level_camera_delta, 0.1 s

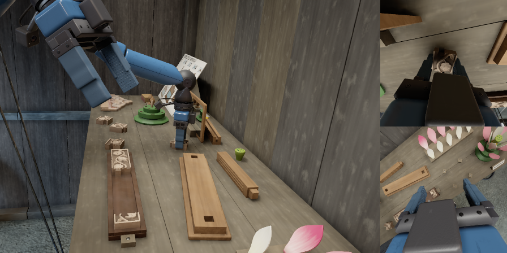R -102 94 433, 56 82 -10, -18 0 -98, 94. L -1 402 1029, 0 100 1, -11 1 -99, 51. Base. Camera 423, 3 31 95, 100 -8 0

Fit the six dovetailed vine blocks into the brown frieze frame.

R500500500 L500492500500500500490 B500500500
